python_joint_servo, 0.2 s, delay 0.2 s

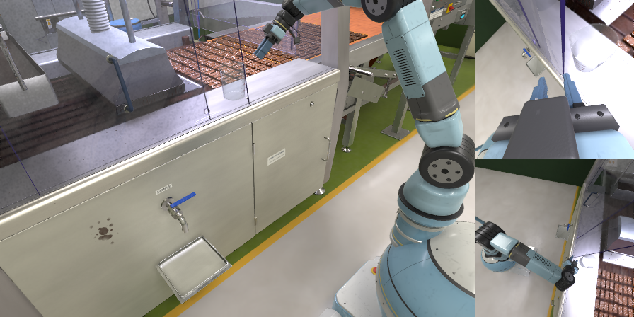R joints -17 27 -32 84 59 73 -86, 892 81 1175, 26 62 -74, 85 -51 -13, 35. Camera -26 924 1572, 64 -49 -59, -64 -77 -5
arm.servo_j([-0.298, 0.466, -0.558, 1.466, 1.025, 1.280, -1.498])
arm.gripper.move(0.035)

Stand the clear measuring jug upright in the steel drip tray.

arm.servo_j([-0.112, 0.716, -0.460, 1.099, 1.164, 1.450, -1.617])
